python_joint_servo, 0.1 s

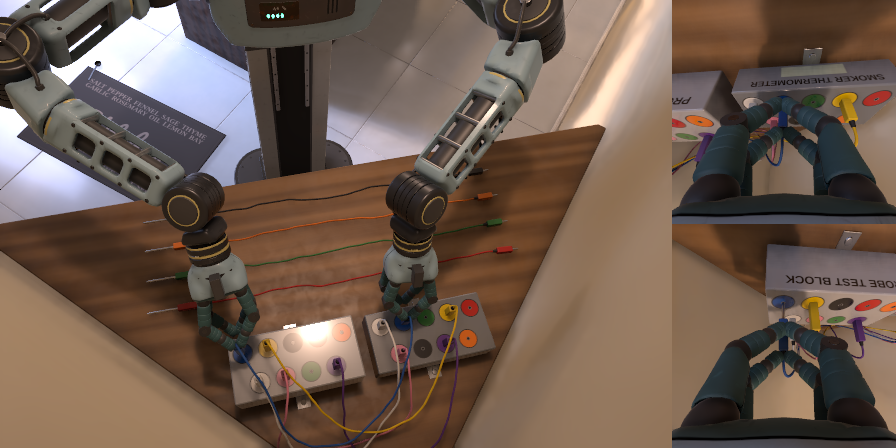R joints 102 49 -113 101 -126 48 156, 636 -206 142, 70 6 -72, -9 100 0, 0, tips 19 -3 131, 19 6 132, -19 7 131, -19 -8 131. L joints 103 18 -121 78 -97 51 151, 635 80 92, 46 -4 -89, 8 100 0, 0, tips 19 3 132, 19 -8 133, -19 -9 131, -19 6 131. Torso joints 740. Base. Camera 819 -126 906, -40 13 -91, 22 98 5
right.servo_j([1.775, 0.857, -1.968, 1.766, -2.207, 0.844, 2.722])
right.gripper.move(0.000)
right.move_thumb(0.019, -0.003, 0.131)
right.move_index(0.019, 0.006, 0.132)
right.move_middle(-0.019, 0.007, 0.131)
right.move_ring(-0.019, -0.008, 0.131)
left.servo_j([1.806, 0.313, -2.112, 1.357, -1.689, 0.892, 2.640])
left.gripper.move(0.000)
left.move_thumb(0.019, 0.003, 0.132)
left.move_index(0.019, -0.008, 0.133)
left.move_middle(-0.019, -0.009, 0.131)
left.move_ring(-0.019, 0.006, 0.131)
torso.move(0.740)
base.move(0.000, 0.000, 0.000)

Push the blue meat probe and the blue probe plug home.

right.servo_j([1.756, 0.849, -1.970, 1.753, -2.224, 0.832, 2.732])
right.move_thumb(0.019, 0.021, 0.115)
right.move_index(0.019, -0.031, 0.104)
right.move_middle(-0.019, -0.028, 0.105)
right.move_ring(-0.019, 0.027, 0.106)
left.servo_j([1.798, 0.307, -2.112, 1.347, -1.690, 0.888, 2.639])
left.move_thumb(0.019, -0.021, 0.117)
left.move_index(0.019, 0.027, 0.108)
left.move_middle(-0.019, 0.023, 0.111)
left.move_ring(-0.019, -0.024, 0.110)
